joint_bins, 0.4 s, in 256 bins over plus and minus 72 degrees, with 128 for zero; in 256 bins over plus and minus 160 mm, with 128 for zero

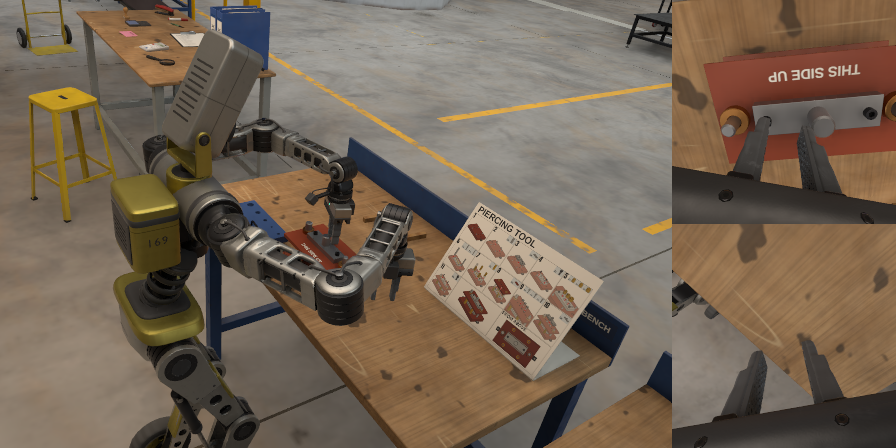R joints 114 77 -107 113 -83 94 -25, 374 -360 192, 0 0 -100, 87 -50 0, 35. L joints 94 2 -91 78 -85 91 -123, 431 -60 164, -2 1 -100, 32 95 0, 28. Torso joints 417. Base. Camera -392 -1165 1032, 51 69 -51, 83 -55 10

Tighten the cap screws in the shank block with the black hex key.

128 128 128 128 128 128 128 82 130 151 129 153 132 126 210 65 128 128 128 128
